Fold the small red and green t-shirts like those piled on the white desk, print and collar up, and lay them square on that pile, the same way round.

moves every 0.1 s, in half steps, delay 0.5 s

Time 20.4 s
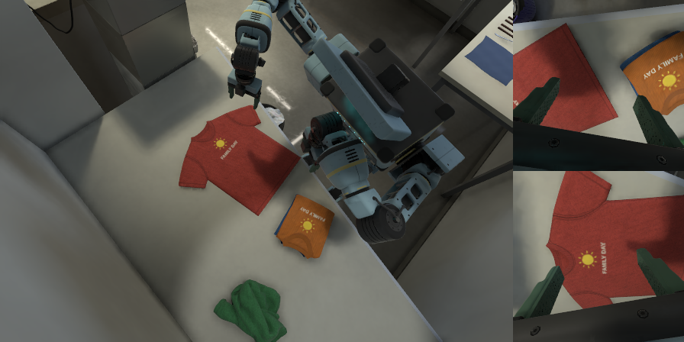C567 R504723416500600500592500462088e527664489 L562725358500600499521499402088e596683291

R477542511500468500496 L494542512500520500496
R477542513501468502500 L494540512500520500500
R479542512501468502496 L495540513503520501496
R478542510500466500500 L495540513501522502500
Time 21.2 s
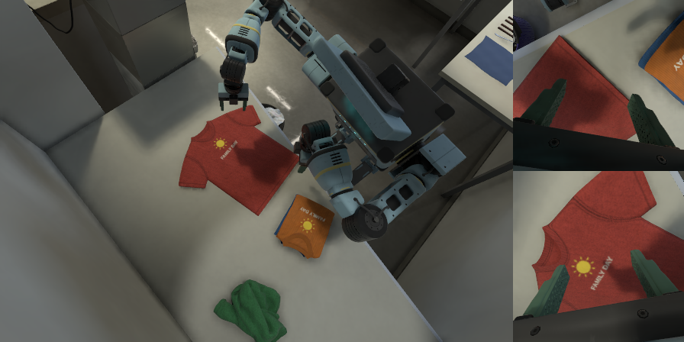C567 R494742421500600500599500511073e523674491 L560743364500600499489499401073e591695294

R478542510500468500496 L494540512500520500497
R479542512500466500500 L494540512501520502500
R477542511501466502497 L494540512501520502496
R478542510501468502500 L495540513500520500500
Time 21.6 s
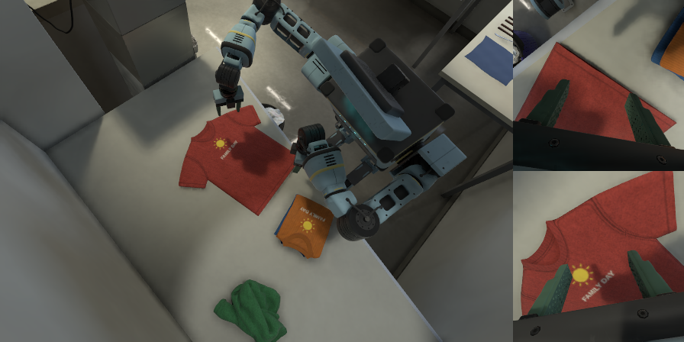C567 R490752423501600500593500536066e521679491 L559752366500600500473500404066e588700296

R479542512500468500497 L494540512500520500497
R481538511500470500500e492522497 L496536511500518500500
R482532509500474500500 L498532510500516500500
R487524506500482500500 L497524508500512500500
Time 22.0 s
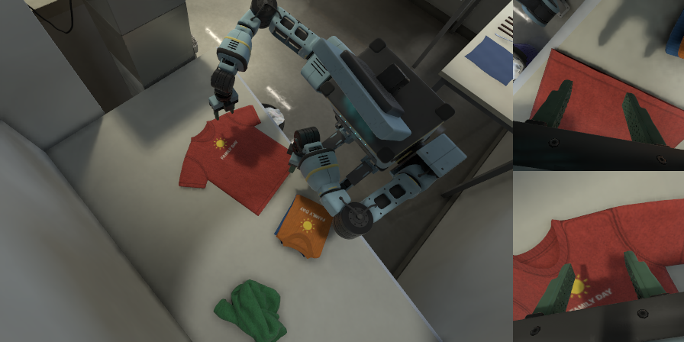C567 R485761426501600500581500558059e519682490 L557761369500600500459500409059e587705298

R493516503500488500500 L497516504501508502500
R496508502500494500500 L498508501
R498502501 L500502500500502500500
hold
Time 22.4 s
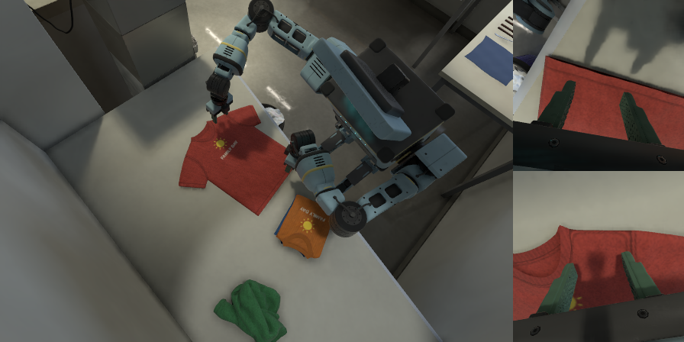C567 R480770428500600500565500576056e517686488 L557770371500600500446500416056e585710301

hold
R500504500 L500502500
R502508499 L500506500
R502514499 L500514500
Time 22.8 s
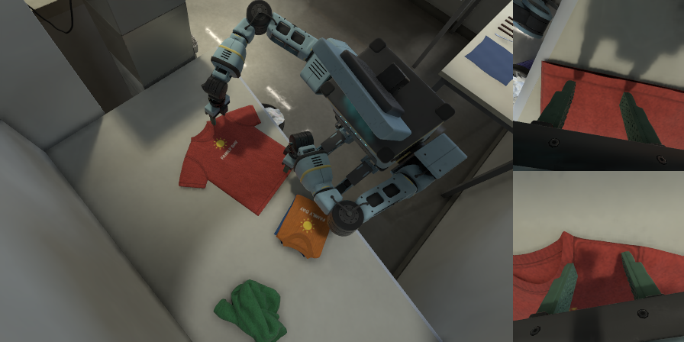C567 R478773429500600500559500581056e516687488 L556773372500600500441500419056e585711301

R504518498 L500518500
R504520498 L502520499
R503518496 L502520499
R501516497 L502516499
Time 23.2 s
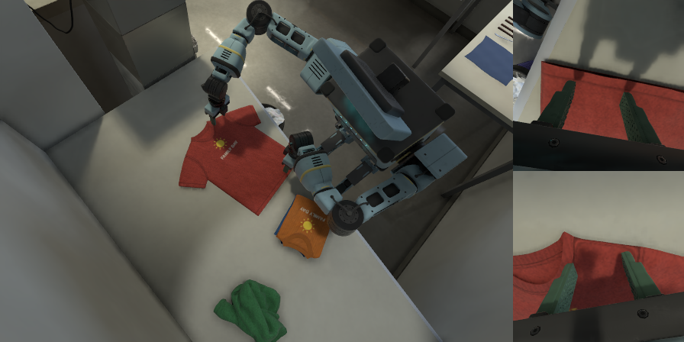C567 R478773429500600500559500581056e516687488 L556773372500600500441500419056e585711301

R502510499500500500497 L500510500500500500497
hold
R501512502502500499490
hold
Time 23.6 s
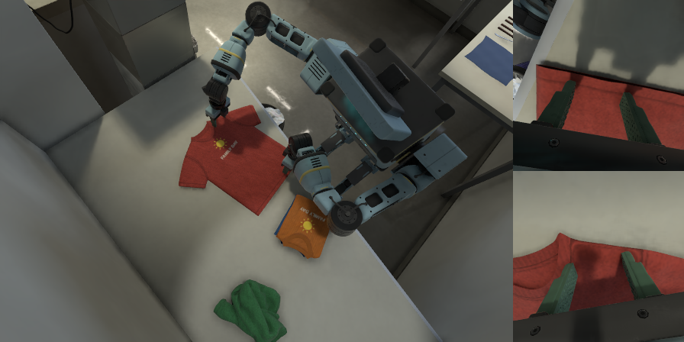C567 R479777428500600500559500581056e515688486 L556777372500600500441500419056e585714302

R502510504501500497510
hold
hold
hold
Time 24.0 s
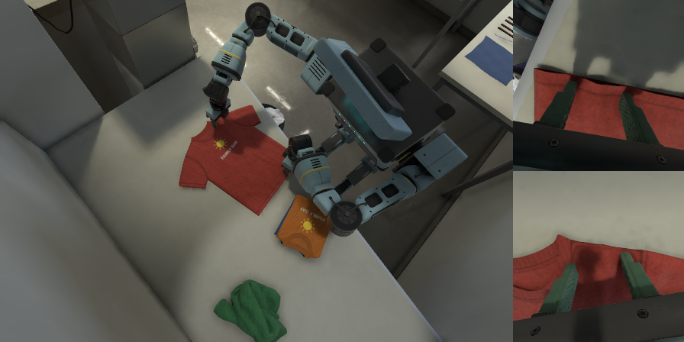C567 R479778428499600500559501581045e515688486 L556778372500600499441499419053e585714302

R501508502502500499490 L500506500502500499494
R501506502502500499490 L500506500502500499490
R501506502502500499494
hold
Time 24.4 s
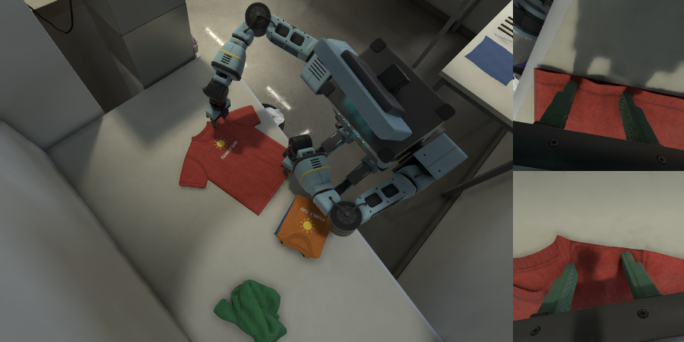C567 R479778428500600500559501581055e515688486 L556778372500600499441499419053e585714302

hold
hold
hold
hold
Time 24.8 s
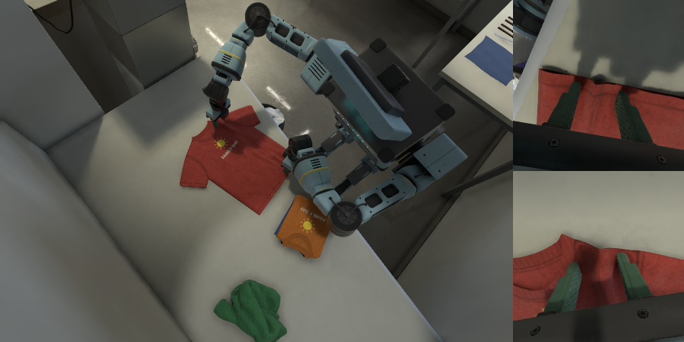C567 R479778428500600500559500581045e515688486 L556778372500600500441500419043e586714301

hold
R502506504499500498503
hold
hold
R501506502502500499497
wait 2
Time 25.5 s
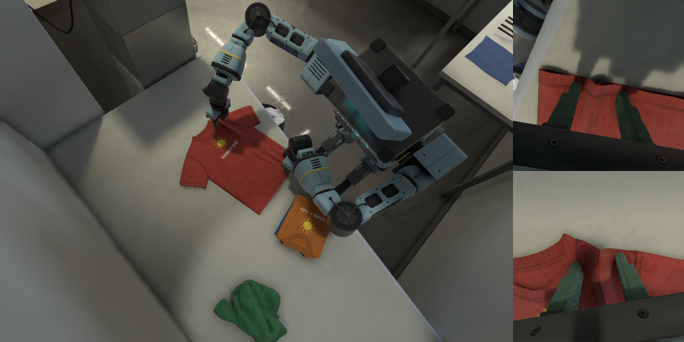C567 R479778428500600499559501581043e515688487 L556778372499600500441500419043e586714301

hold
hold
hold
hold
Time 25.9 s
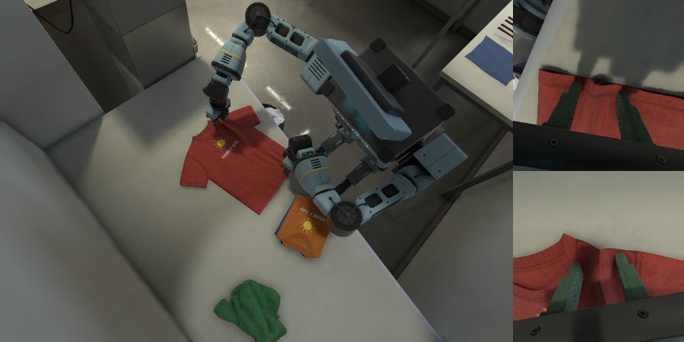C567 R479778428500600499559501581041e515688487 L556778372500600500441500419043e586714301

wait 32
R501506502502502499494 L501504502499500498490
L501504502499500498490
L500506500502500499500
L500504500502500499503
hold
R501506502500500500493 L500506500500500500492
hold
hold
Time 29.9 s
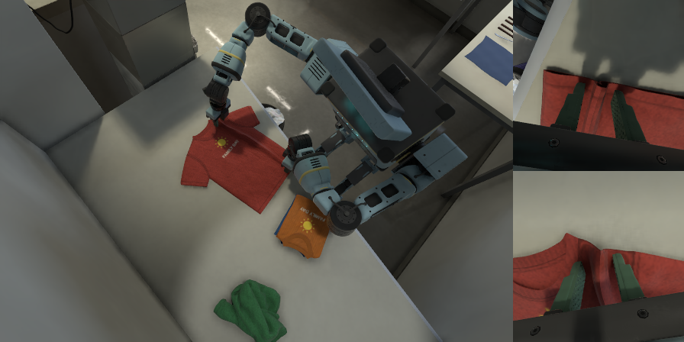C567 R479778428500600500559500581035e515688486 L556778372500600500441500419033e585714302

R501506502501500497500
R501506502501500497495 L500504500500500500494
hold
hold
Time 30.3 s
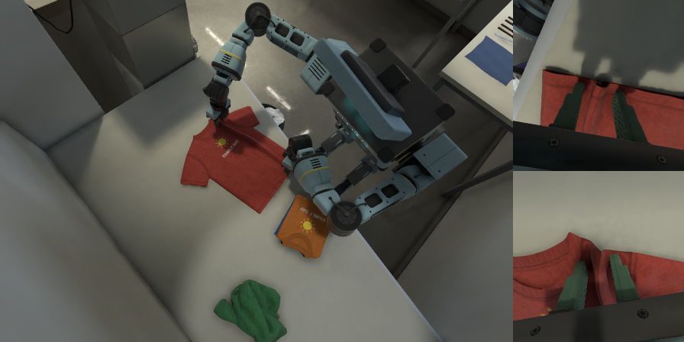C567 R479778428499600499559501581029e515688487 L556778372500600500441500419029e585714302

hold
R502506504502500499493 L500506500502500499494
hold
hold
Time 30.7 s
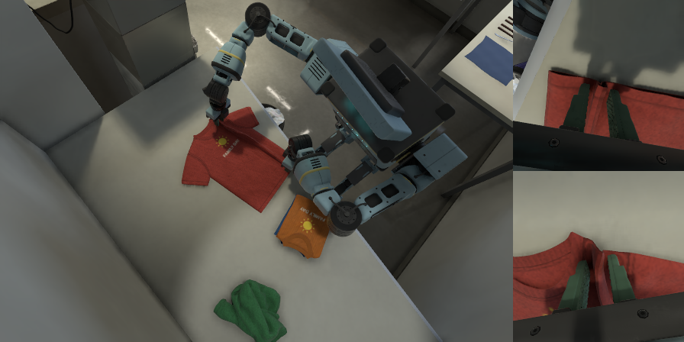C567 R479778428500600499559501581024e515688486 L556778372499600500441499419023e585714302

L500506500499500498500
R501506502500500500494 L500506500499500498493
hold
hold
hold
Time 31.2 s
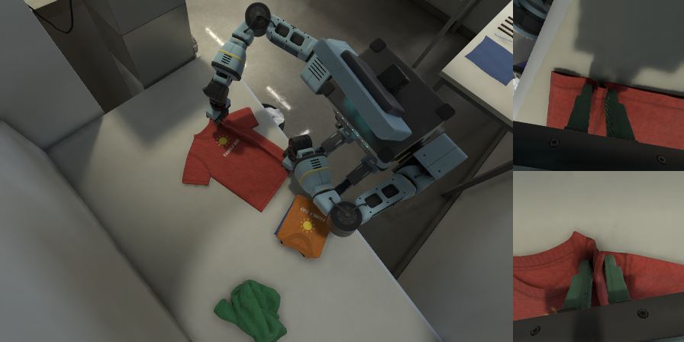C567 R479778428500600500559500581017e515688486 L556778372500600500441500419017e586714301

R499506503501500497494 L500504500500500500494
R499506503501500497494 L500506500500500500494
hold
hold
hold
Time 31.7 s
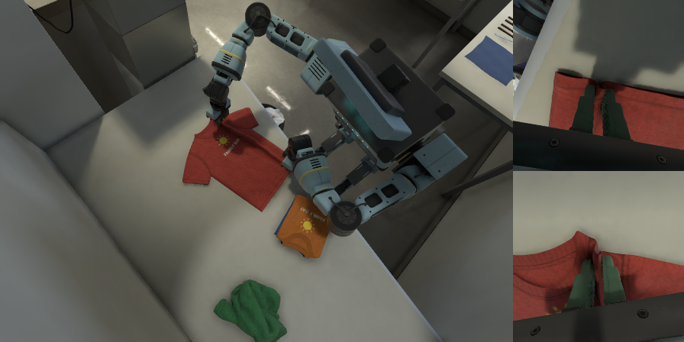C567 R479778428499600500559501581012e515688487 L556778372500600500441500419011e585714302

R502506504500500500490 L502506499500500500490
hold
hold
hold
hold
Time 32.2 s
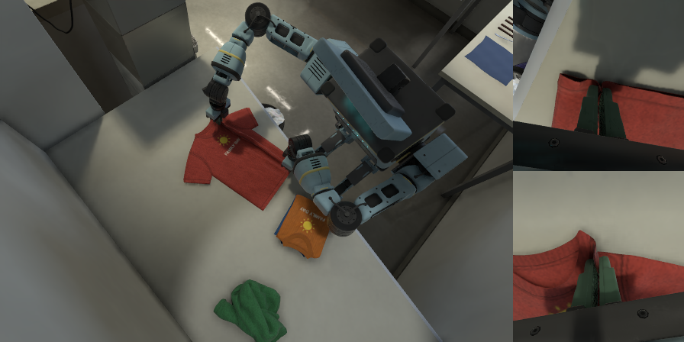C567 R479778428500600500559500581005e515688486 L556778372500600500441500419004e585714302

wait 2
R502498504 L500496500
R502486504 L502484499e496482502
R502470504498502501500 L503470501498500501500
R502456504 L504458503496500502500
R503446505497500504500 L503448505496500502500
R504442505 L503440505496500502500
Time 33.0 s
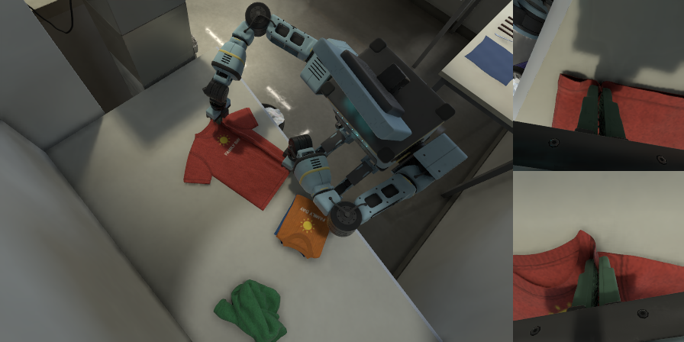C567 R479777428500600499559501581004e516688487 L556778372499600500441500419004e585714302

R504440505496500502500 L504438505496500502500
R503438505496500502500 L504438505496500502500
R503438505496500502500 L504440505496500502500
R504438505496500502500 L504440505496500502500
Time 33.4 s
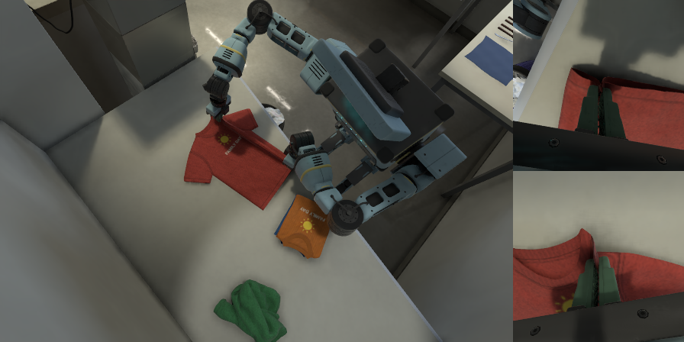C567 R480770429499600498559502581004e519687491 L557771372499600498441498419004e585708302

R504444505 L504446505496500502500
R502454504499500503500 L502454504496500502500e500462509
R501466502 L501464502
R501476502498500501500 L501476502498500501500
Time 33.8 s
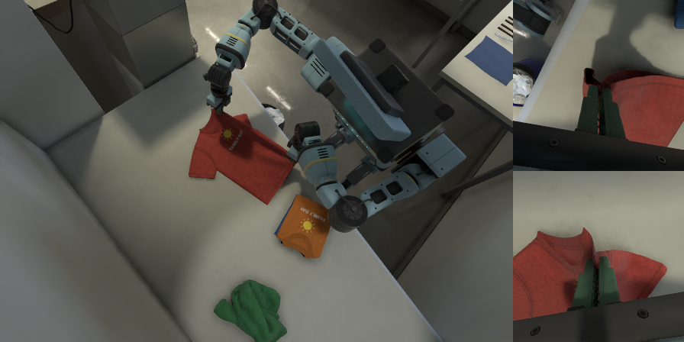C567 R481755430497600495559506581004e523685497 L558755374497600496441495419004e584700303

R501488502 L501488502
hold
hold
hold
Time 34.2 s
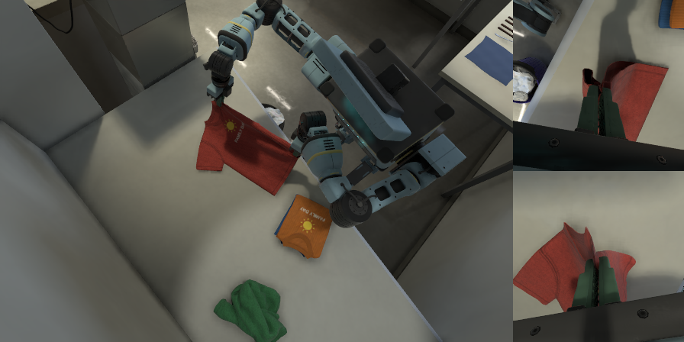C567 R481745431495600494558508581004e525683499 L558745375495600493441492420004e584693305

hold
hold
hold
hold
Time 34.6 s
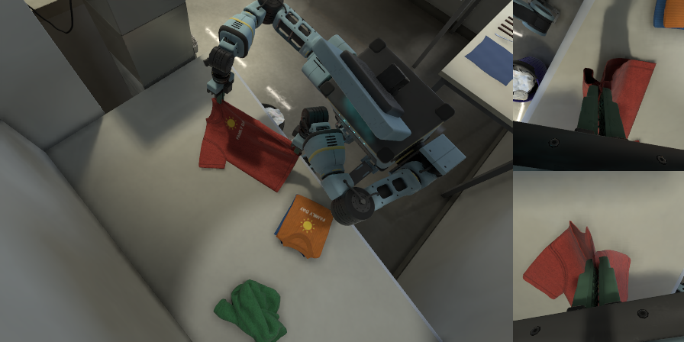C567 R481743431495600493558509581004e525683500 L558743375495600493441492420004e584692306

R500490500500502500500 L499494498
R500478500 L496484495500502500500
R500462500502504499500 L494474492
R500452500 L491466491502504499500
R500442500502504499500 L489458492504506498500
R501436502501506497500 L489452490502506499500
R501432502503506496500e502478490 L490450487501504497500
R501432502504506498500 L488452488501504497500
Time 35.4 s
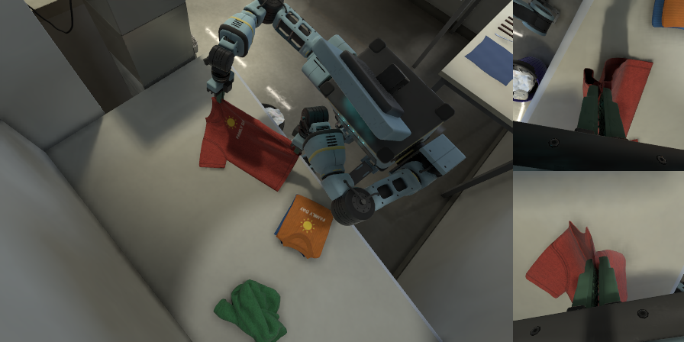C567 R481740431495600493559508580004e526681499 L558741374495600493440492420004e584690305

R500434500504506498500 L487452486501506497500
R500432500503506496500 L488452488502506499500e513462498
R503432501501506497500 L488452488502506499500e519448498
R503434501502506499500 L488452488504506498500e513462500
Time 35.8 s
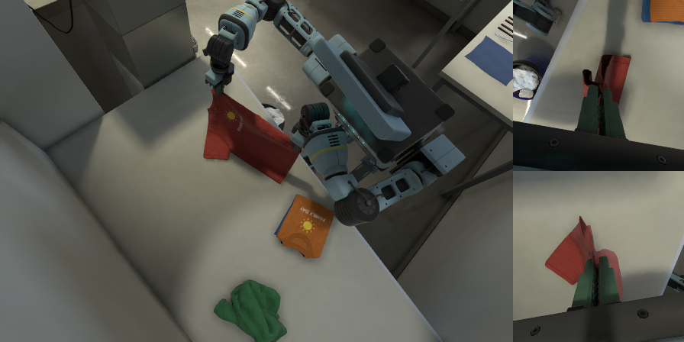C567 R482726431496600495562506578004e526676498 L556731372496600495437494422004e586687304

R501434502504506498500 L488452488503506496500
R500434500503506496500 L488452488501506497500
R500440500503506496500 L489456490502504499500e512468506
R501446502 L491462491502504499500e517462503
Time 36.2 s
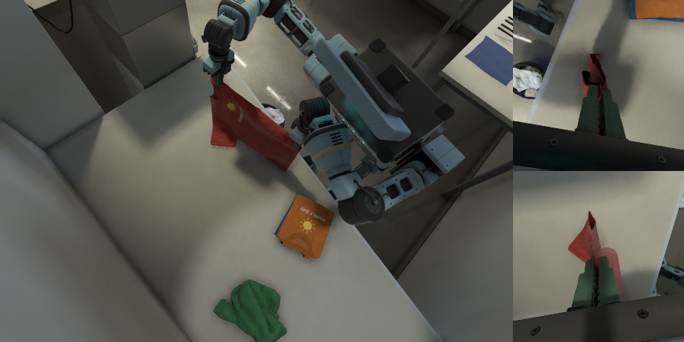C567 R482709432498600497566504575004e527670494 L553719369498600497434496425004e588679304

R501460502502502499500 L494472492e511474504
R500474500 L496480495500502500500e504486505
R500488500500502500500
hold
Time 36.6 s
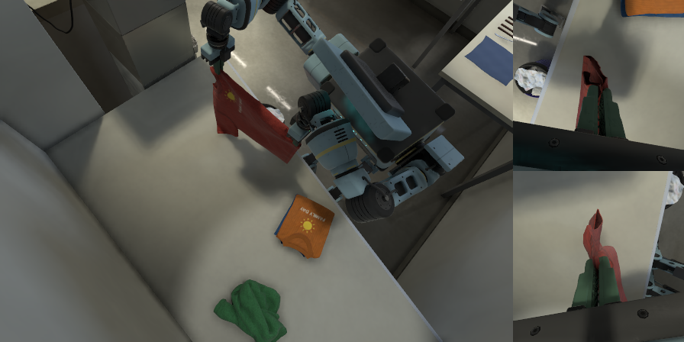C567 R482695432500600499569501572004e528663490 L550709367499600499431499428004e590673304

L500500500
hold
hold
hold
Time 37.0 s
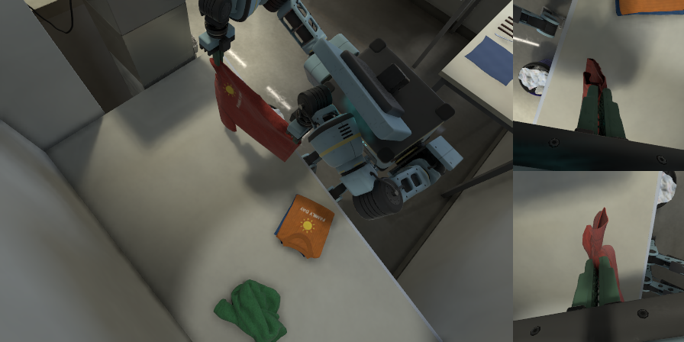C567 R482689432500600500570500571004e529660487 L549704365500600500430500429004e592669305

hold
hold
hold
hold
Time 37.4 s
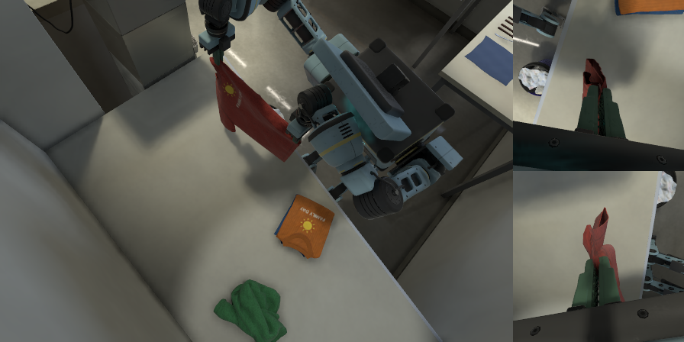C567 R482689432500600500570500571004e529660487 L549704365500600500430500429004e592669305

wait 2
R493506494 L495502494
R489514490 L488506488
R483522484 L483510484
R481524483 L482512480
R477530480 L478512477
R475532476 L475514476
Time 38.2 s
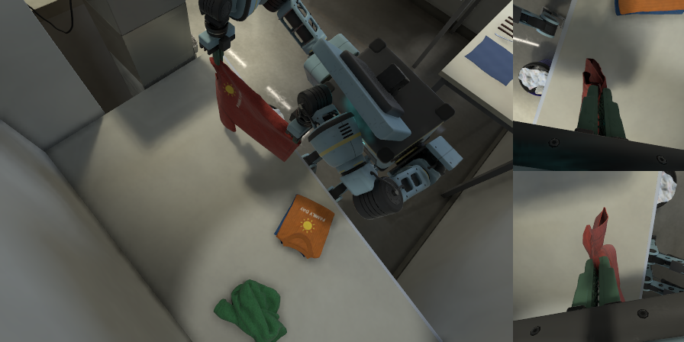C567 R482689432500600500570500571004e529660487 L549704365500600500430499429004e592670305

R472534473 L475514474
R472536473 L474514473
R472536473 L474518473
R472536473 L474520473
